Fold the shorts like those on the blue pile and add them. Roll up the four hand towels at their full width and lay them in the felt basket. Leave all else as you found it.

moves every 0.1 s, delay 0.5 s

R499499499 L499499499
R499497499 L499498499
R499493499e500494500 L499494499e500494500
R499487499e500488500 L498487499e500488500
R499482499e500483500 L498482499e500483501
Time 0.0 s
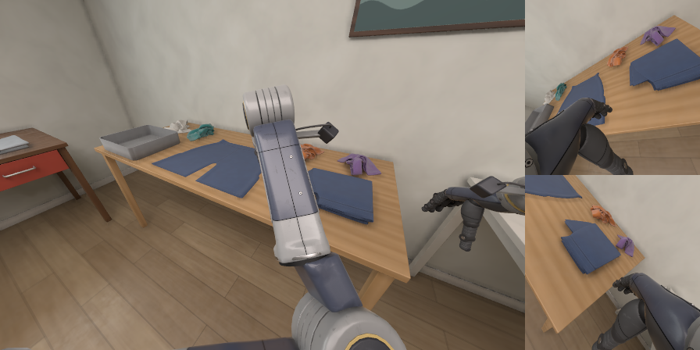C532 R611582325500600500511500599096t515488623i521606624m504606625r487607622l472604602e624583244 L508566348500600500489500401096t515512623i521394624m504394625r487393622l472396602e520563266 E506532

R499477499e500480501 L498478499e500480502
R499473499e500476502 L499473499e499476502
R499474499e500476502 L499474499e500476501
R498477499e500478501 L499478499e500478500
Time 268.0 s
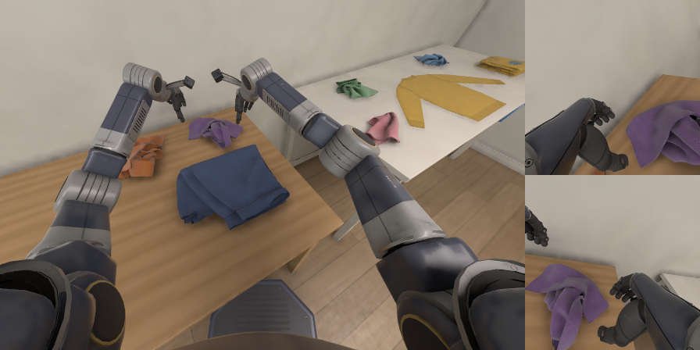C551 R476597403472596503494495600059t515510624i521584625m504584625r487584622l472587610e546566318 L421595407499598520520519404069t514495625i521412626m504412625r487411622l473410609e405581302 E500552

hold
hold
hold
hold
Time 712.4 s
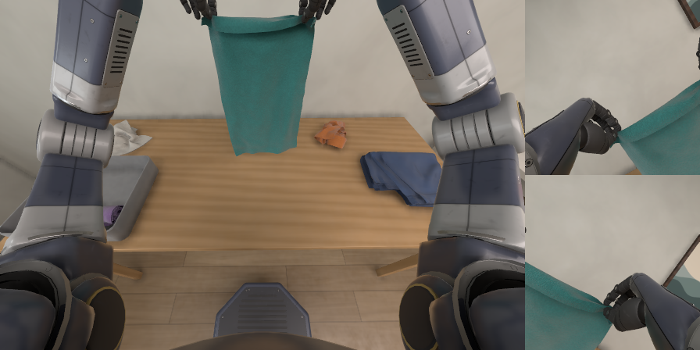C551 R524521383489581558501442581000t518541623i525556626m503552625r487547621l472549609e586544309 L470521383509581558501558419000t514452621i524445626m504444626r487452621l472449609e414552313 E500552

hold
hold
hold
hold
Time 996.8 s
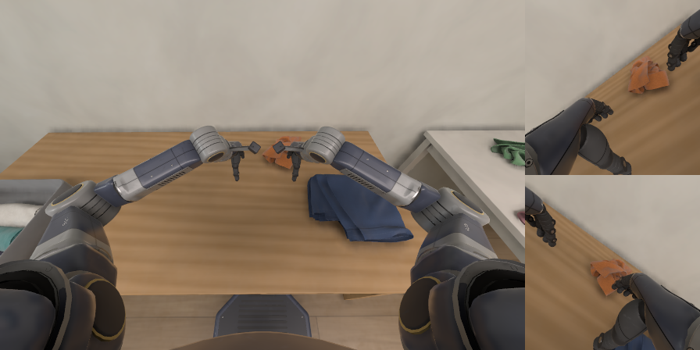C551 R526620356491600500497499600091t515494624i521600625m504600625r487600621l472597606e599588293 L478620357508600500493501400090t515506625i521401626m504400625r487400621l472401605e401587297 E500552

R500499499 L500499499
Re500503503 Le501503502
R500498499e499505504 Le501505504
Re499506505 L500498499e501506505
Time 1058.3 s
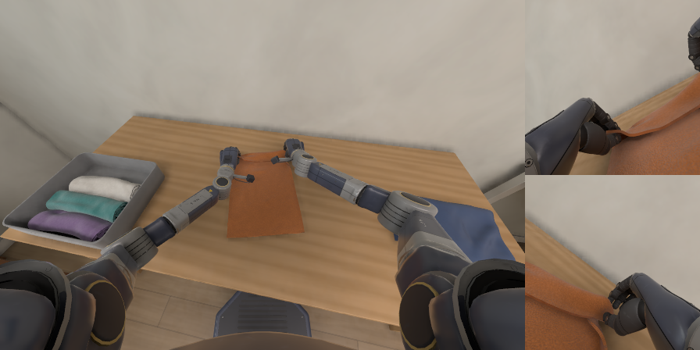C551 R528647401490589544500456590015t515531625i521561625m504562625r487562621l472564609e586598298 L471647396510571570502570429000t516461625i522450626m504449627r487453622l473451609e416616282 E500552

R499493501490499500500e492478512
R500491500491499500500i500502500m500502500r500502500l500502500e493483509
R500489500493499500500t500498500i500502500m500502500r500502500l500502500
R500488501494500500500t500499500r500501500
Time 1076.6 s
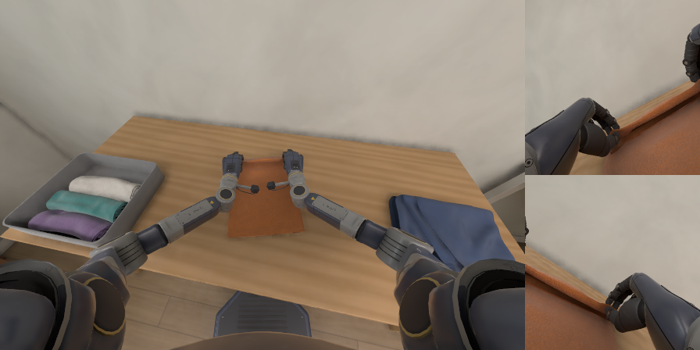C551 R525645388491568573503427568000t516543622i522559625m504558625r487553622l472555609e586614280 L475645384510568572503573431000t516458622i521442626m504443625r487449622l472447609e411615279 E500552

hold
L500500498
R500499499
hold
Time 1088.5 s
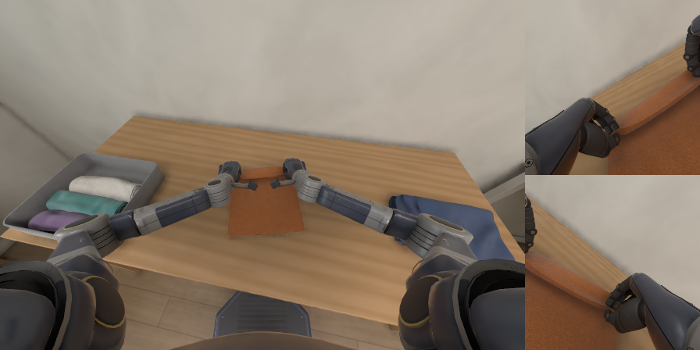C551 R525647369489594533495466594007t515537624i521558625m504559625r487558622l472560609e598601284 L473647366509594534502534406005t516460623i521440625m504441625r487445622l472443609e400601285 E500552

R500500499488499499500t500497500i500503500m500503500r500504500l500504500 L500500499488501500500i500497500r500496500
R500499499488499499500t500497500i500503500m500503500r500503500l500503500e495481516 L500500499489501500500t500504500i500496500m500496500r500496500l500496500
R500499498490499499500 L500500499490501500500l500497500
R499498498494500500500m500502500 L500498499493501500500
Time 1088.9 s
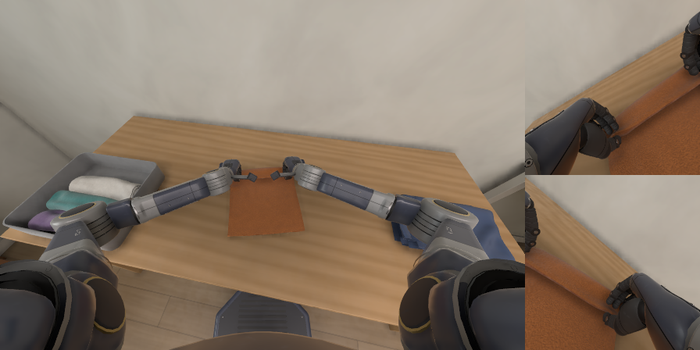C551 R525647369490598519493480598014t515532625i521561625m504561625r487562622l472564609e599594290 L474647366509598520500520402011t515465624i521440625m504440625r487440622l472439609e400596290 E500552

R500497499497500500500 L500496499497500500500m501499500
R500496499498500500500 L500496498498500500500m501499500
R500495499 L501496498
R500495499 L500495500
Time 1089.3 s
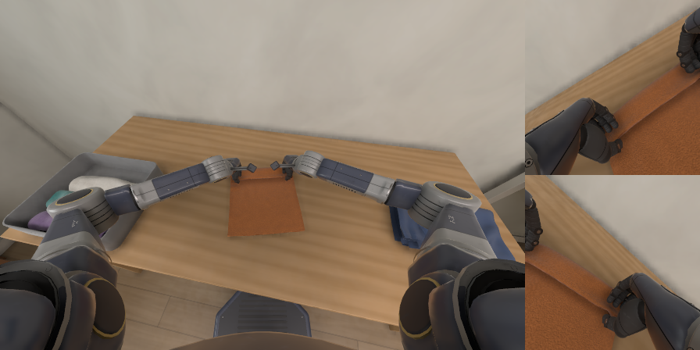C551 R525647368491600502491497600022t515529625i521565625m504565626r487566622l472568609e597586296 L473647365509600503499503400021t515471624i521435626m504435625r487435622l472433610e401589295 E500552

R500495499501500500500 L500494500501500500500
R500495500 L500494500502500500500
R500494501502500500500t500499500i500501500m500501500r500501500l500502500 L500494501502499500500t500501500i500499500r500499500l500499500
R500493503502500500500 L499493503502499500500
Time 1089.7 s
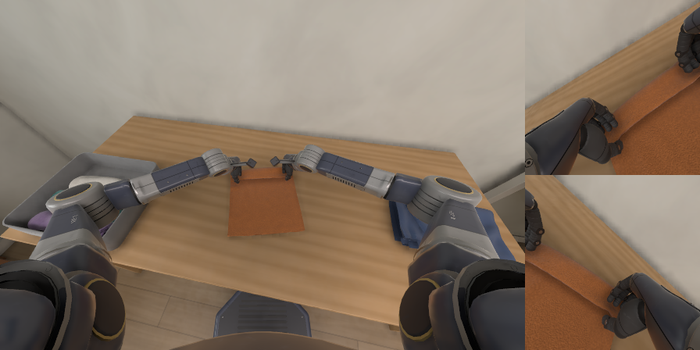C551 R525646368491600497491503600023t515528625i521566625m504566626r487566622l472568609e597584298 L474646365509600497498497400024t515473624i521434626m504433625r487433622l472432609e401587297 E500552

R500491506502500500500t500498500i500502500m500502500r500502500 L500491506503500500500t500502500i500498500m500499500r500498500l500498500
R499490508503500500500m500501500 L500491508503500500500e501493504
R499491508 L500491508502500500500
R500494504
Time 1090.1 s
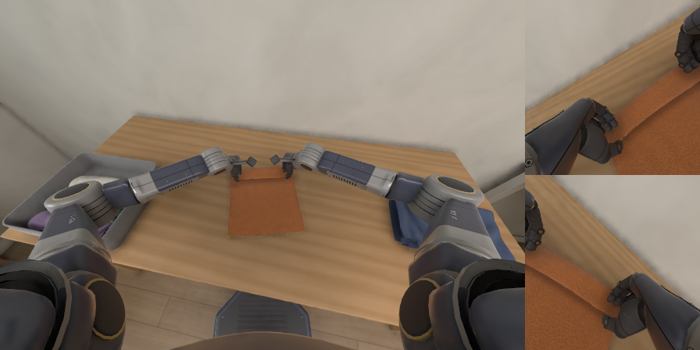C551 R525644368491600498491501600023t515528625i521566625m504566626r487566622l472568609e597583298 L474644365509600498498498400025t515473625i521434626m504433625r487433622l472431609e401586297 E500552

R500498500501500500500
R500499499 L499499499
hold
hold
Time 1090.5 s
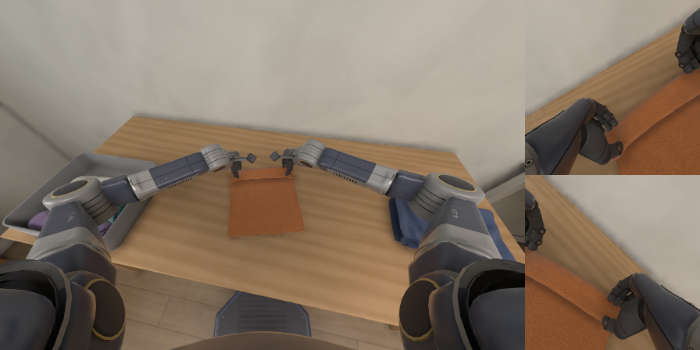C551 R524641371491600501491498600027t515526624i521568625m504568626r487568622l472570609e597582299 L474641368509600502499502400028t515475625i521432626m504432625r487431622l472430609e401585298 E500552

hold
R499505507496500500500t500496500i500503500m500503500r500503500l500504500 L501504505497500500500t500503500i500497500m500496500r500497500l500497500
R498510516493500499500e484495514 L501510511493501500500
R497511519492499499500e479495517 L501512514492501500500
R498511518492499499500t500501500i500499500m500500499r500500499l500499500e480497514 L501511513492501500500t501500500i500501500m500501500r500501500l501500500
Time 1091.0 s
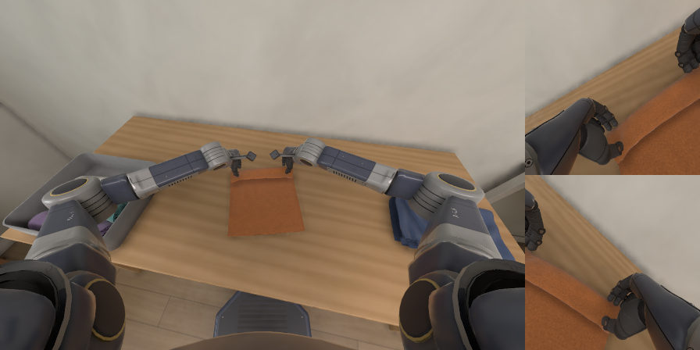C551 R524640372491600502491497600027t515526624i521568625m504568626r487569622l472570609e597581299 L473640369509600502499502400028t515475625i521432626m504432625r487431622l472430609e401584299 E500552

R499510510494499500500i500499500m500499500l500499500e484500510 L501511507494501500500r500501500
R499510502496500500500i501500500r500498500l500498500 L500511502496500500500t500498500m499500500r500502500l500502500
R500512499496500500500t501505499i500498500m500499500r500494500l500494500 L500512499496500500500m500501500
R500513499495500499500t500501500i500499500r500499500l500499500 L500512499495500500500t500499500m500501500
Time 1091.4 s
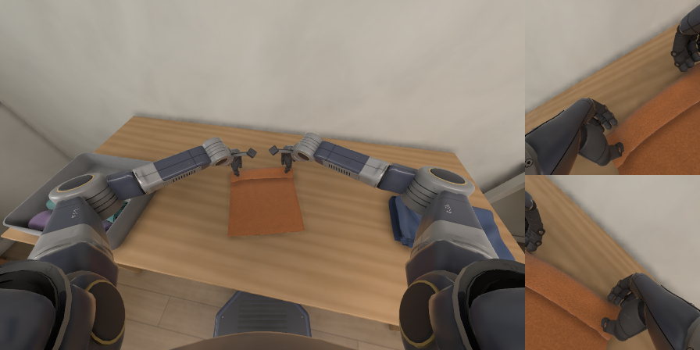C551 R524642376492600497491502600032t515523624i521570625m504570626r487571622l472573609e593580303 L474642372509600497499497400032t514477625i521430626m504429625r487429622l472427610e404583301 E500552

R500508499 L500508499496500500500
R500503499499500500500t500499500
Rt500499500
hold
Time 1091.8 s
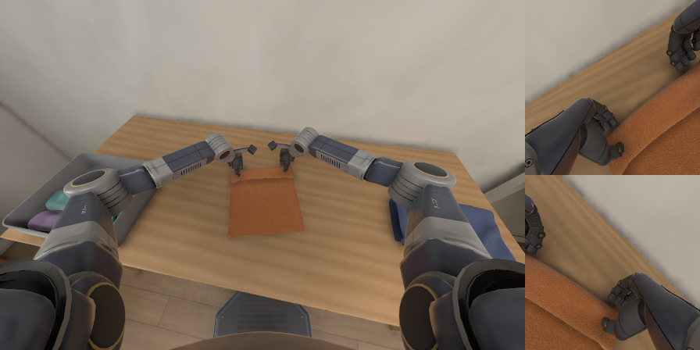C551 R523648380492599486490513599031t515524624i521570625m504570625r487570621l472572609e587580306 L474648375509599486498486401031t515476625i521430626m504430625r487430622l472428609e408583304 E500552

Rt500501500i500498500m500497500r500498500l500498500 Lt500497500i500503500m500502500r500502500l500502500
R500501499499500500500t500503500m500499500r500495500l500495500 Lt501494499i500505499m500502499r500506500l500506500
Rt500502500i500497500m500497500r500497500l500497500 L500502498499500501500t501487497i500508498m500504499r500506500
R500502499499500499500t500503500i500497500m500497500r500497500l500497500 L500502499498500501500t502482495i500510497m500505498r500506500l501505500
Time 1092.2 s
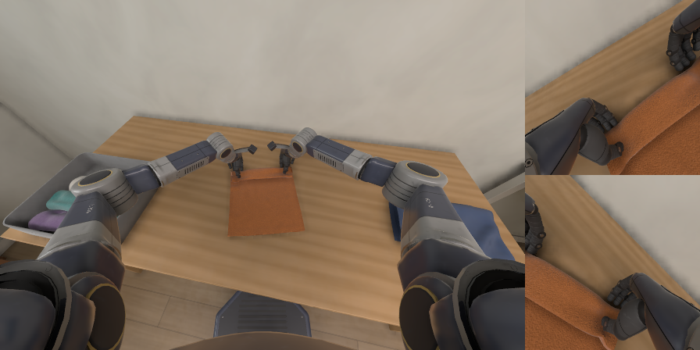C551 R524651380493598482490518598029t515525624i521569625m504569625r487569621l472571609e584581308 L474651375509598482497482402030t515475624i521431626m504431625r487430622l472429609e411584305 E500552

R500502499498499499500t500501500i500499500m500499500r500496500l500496500 L499501499498501500500m500504499
R500501499497499500500t501507499i500496499m500499500 L499501499498501500500m500503499l500502500
R501501498497500500500t500504500i500495500m500495500r500496500l500495500 L499502500497500500500t501490497m500502500r500502500l500502500
R500501498497500500500m500495500r500497500 L500501500497500500500m500502500
R500502499496500500500t500498500i500496500m500495500 L500501499497500500500i499505499m500502500
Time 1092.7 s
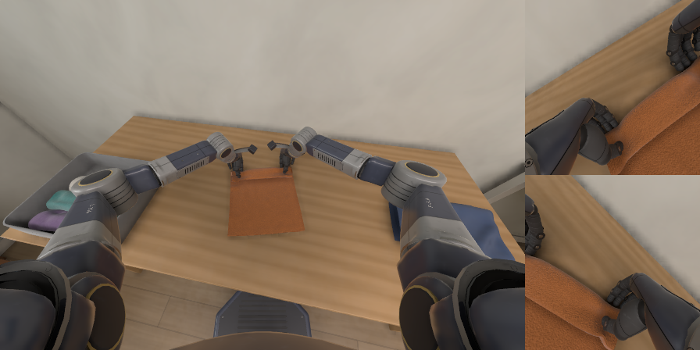C551 R523650380493598480490519598026t515526624i521567625m504568625r487566621l472568609e584581308 L474651375508598481497481402024t515473624i521435625m504433625r487435622l472433610e411584306 E500552

Rt500504499i500498499m500499499r500496500l500497500 L500501499498500500500t500490497r500501500l500501500
Rt501511497i500495498m500498499 Lm500503500r500501500l500501500
Rt502518495i499492497m500497498 Li500506499r500502500l500502500
R501501498t502518495 Lt500490497m500503499
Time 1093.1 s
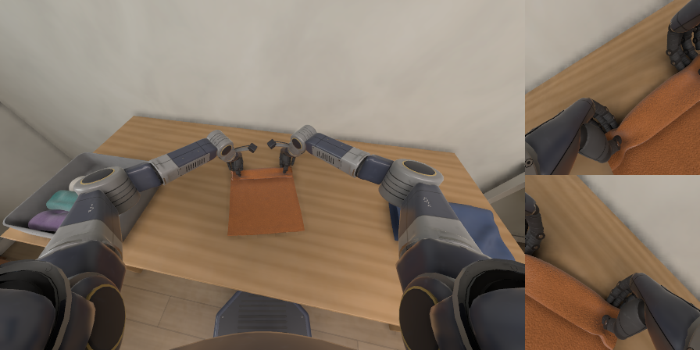C551 R524651380493597476489523597021t515528624i521564625m504565625r487562621l472564609e582581309 L474651375508597476497477403013t516465622i521439624m504436624r487438622l472436610e412584306 E500552

Rm500497499 Li500507498m500503499
Rt501511497 Lt500490497r500501500l500501500
Rl501499500 Lm500503499r500501500
Rt501511497i500493499r500499500
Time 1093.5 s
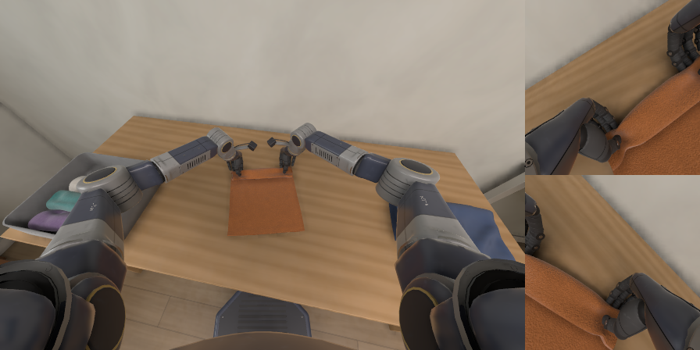C551 R523651380493596473489527596018t515529624i521561625m504561625r487558621l472560609e581581309 L474651374509596473496473404011t516464622i520439624m504437624r487440622l472438610e413584307 E500552

Rt501512496i500493498m500497499 Ll500501500
Rr500498500l500499500 Lt500489497i500507498r500501500
Ri500492497m500496499l500498500 Lm500503499
Ri500493498
Lm500504499r500501500l500501500
Li500508498
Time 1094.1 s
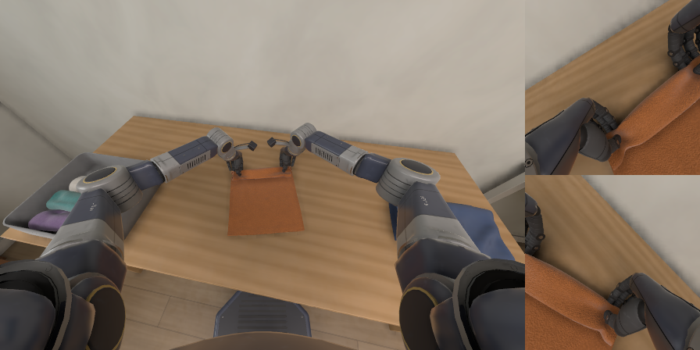C551 R523650380493596473489526596008t516536623i520559625m504560624r487557621l473559609e581581309 L474651375509596473496474404009t516463622i521440624m504439624r487442622l472440609e413584307 E500552

Rt501513496r500499500 Lt500489496
Ri499492498 Lr500501500
R501500498503500499500 L500500498503500501500t500488496m500504499
R502496496509501500500m500496499r500499500l500499500 L499496496509499501500i499508497
R503493494513501501500t501514495i500492497r500498500e521499490 L499492494513499500500l500501500e484500491
R502491493515501501500e520499489 L499490493514499500500r500501500e484500490
R501490493515502501500i500491497l500499500e518502488 L499490493515498500500i500509497e486503489
R501490491514502502500e517505487 L500491492514498500500
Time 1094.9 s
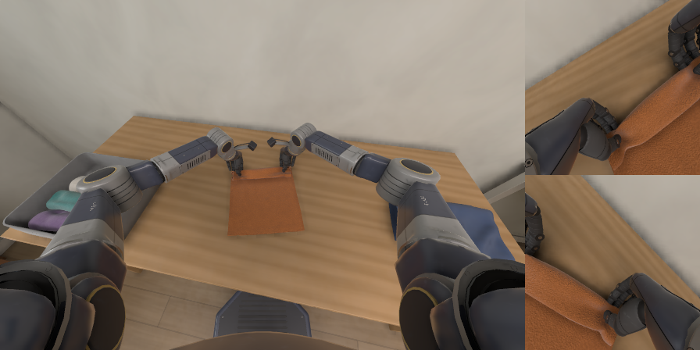C551 R523650380493596473489526596008t516536623i521558625m504559624r487555622l473556609e581581309 L474651375509596473496474404008t516463623i521440625m504439625r487443622l472442609e413584307 E500552

R501491490513501501500t501513496m501495499 L500491491514499500500
R501491491513501501500 L500491491514499500500m500504498
R501492490514501501500t501513496 L500492491514499500500
R501494489514501502500t501514496r501498500l500499500 L500494490514499500500
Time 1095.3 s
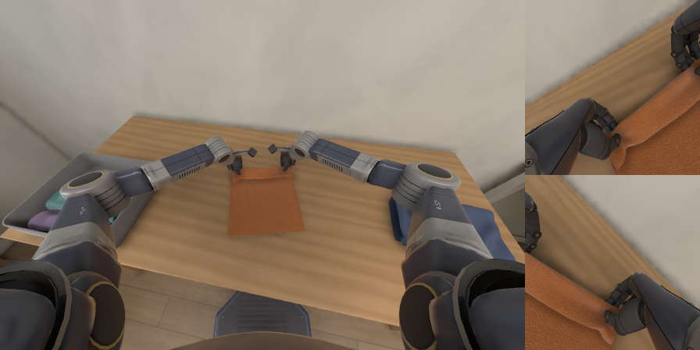C551 R524647378492599492490507599007t516537623i521558625m503559625r487554622l473556609e589580305 L474647373508599492498492400007t517461622i520439625m504440625r487444622l472442609e407584303 E500552

R501495489514501502500i499490497 L500495489514499500500
R501496489515501501500m500494497e505523479 L500495489514499500500e496517483
R501497489515502501500t500514495i499489496r500498499l500499500 L500496490514499500500t500490497e498517483
R501499490513502501500i500488496m500493497 L500499491514499500500e500518483
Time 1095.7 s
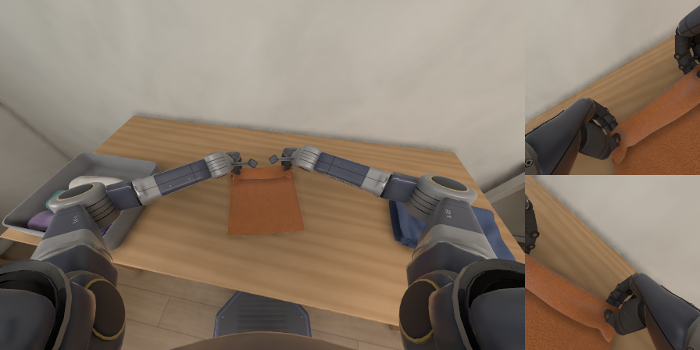C551 R524643375490599513492486599006t516537623i521558625m504559626r487554622l473555609e595584299 L474643371509599514500514401006t517461622i521439625m504440625r487444622l472443609e402587297 E500552

R501500490513501501500 L500501491513498499500r500501500e501519482
R501501490513501501500 L500501491513498500500l500501500e502519482
R501501489511501501500 L501501489511499500500e502515484
R501503486508500500500l500499500 L501502486508500500500i499510497
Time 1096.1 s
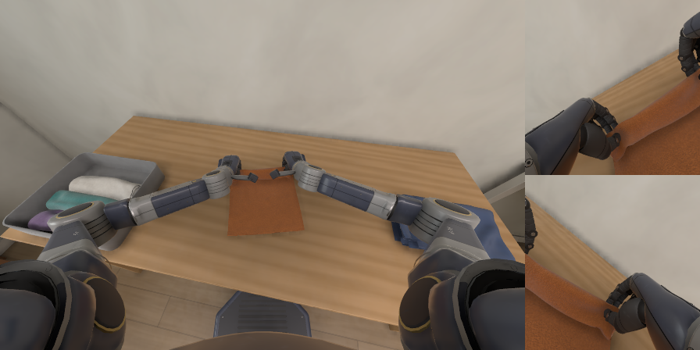C551 R524641372488593535494465593005t516538623i521558626m504559626r488553622l472554609e599593290 L474641367508593535502535406006t517460622i521439625m504440625r487444622l472443609e399595290 E500552

R501504483505500500500 L500504484505500500500
R500506482t500514495 L500506484
R500507483499500500500 L500507485499500500500i500511497m501505499
R501508485497500500500 L500508486497500500500
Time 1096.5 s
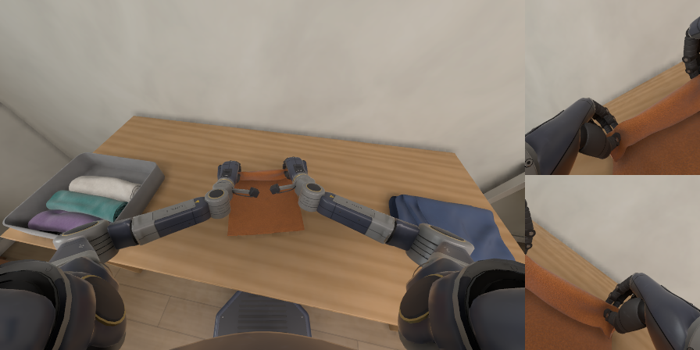C551 R524641368488585552497448585005t517538623i522558626m504558626r487552622l472553609e599604279 L474641364508585552504552415006t517460622i521439625m504440625r487445622l472443609e399603282 E500552

R501507487496500500500 L501508487496500500500t500490496
R501506489497500499500 L500506489497500500500t500489496i499511496m500505498r500501500l500501500
R501503492498500499500 L500503493498500500500m500505498
R500501495
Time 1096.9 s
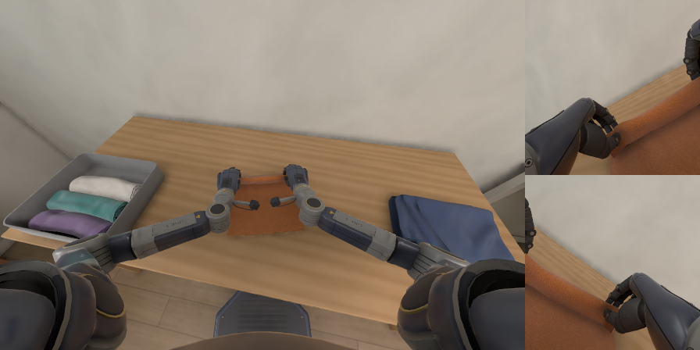C551 R524643362487581557497443582005t517538623i522558626m504558626r487552622l472552609e599610270 L474643358508582557504557418005t517460622i521439626m504440625r487445622l472443609e399607276 E500552

Lr500501499
Rr500498500 L500499499
Lm500505498
R501500500502500500500t500512496i499490497e500501500 L499500499502500500500t500488496
